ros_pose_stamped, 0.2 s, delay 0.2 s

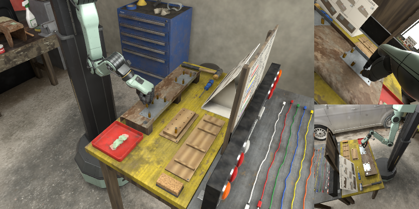R 452 79 906, 3 5 -100, 83 56 5, 0, tips 20 45 148, 22 67 150, 8 54 76, -14 51 67. Base. Camera 1221 -414 1628, -63 46 -63, 60 80 -1
pose: {position: {x: 0.4523, y: 0.0786, z: 0.9064}, orientation: {x: 0.468, y: 0.883, z: 0.029, w: 0.002}}
gripper: {position: 0.0000}
thumb: {thumb_x: 0.0196, thumb_y: 0.0447, thumb_z: 0.1483}
index: {index_x: 0.0217, index_y: 0.0670, index_z: 0.1502}
middle: {middle_x: 0.0084, middle_y: 0.0540, middle_z: 0.0758}
ring: {ring_x: -0.0136, ring_y: 0.0513, ring_z: 0.0673}
base: {forward: 0.0000, left: 0.0000, turn_left: 0.000}

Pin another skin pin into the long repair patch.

pose: {position: {x: 0.4517, y: 0.0783, z: 0.8925}, orientation: {x: 0.468, y: 0.883, z: 0.029, w: 0.002}}
gripper: {position: 0.0005}
thumb: {thumb_x: 0.0219, thumb_y: 0.0639, thumb_z: 0.1414}
index: {index_x: 0.0249, index_y: 0.0481, index_z: 0.1429}
middle: {middle_x: 0.0084, middle_y: 0.0531, middle_z: 0.0763}
ring: {ring_x: -0.0136, ring_y: 0.0505, ring_z: 0.0678}
